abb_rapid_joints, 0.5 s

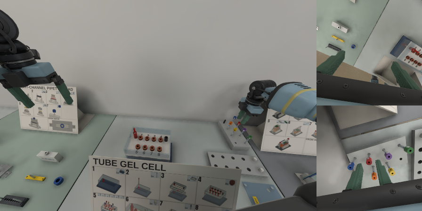R joints 103 64 -89 64 -91 86 -74, 514 -570 966, -1 0 -100, -96 28 1, 31. L joints 129 47 -87 87 -76 109 -137, 504 298 1201, 0 0 -100, 0 -100 0, 110. Torso joints 471. Base. Camera 156 -14 1404, 79 -13 -60, -17 -99 0
T_ROB_R: MoveAbsJ [102.9,64.5,-88.8,64.4,-90.5,86.3,-73.8], vmax, fine, tool0;
T_ROB_R: g_MoveTo 30.7;
T_ROB_L: MoveAbsJ [129.3,46.6,-87.2,86.6,-75.9,108.7,-137.2], vmax, fine, tool0;
T_ROB_L: g_MoveTo 110.0;
Set_torso [470.6];
Set_base [0.0,0.0,0.0];

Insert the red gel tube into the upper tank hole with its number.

T_ROB_R: MoveAbsJ [100.0,64.3,-89.0,64.0,-90.5,82.9,-74.1], vmax, fine, tool0;
Set_base [-0.1,0.1,0.0];
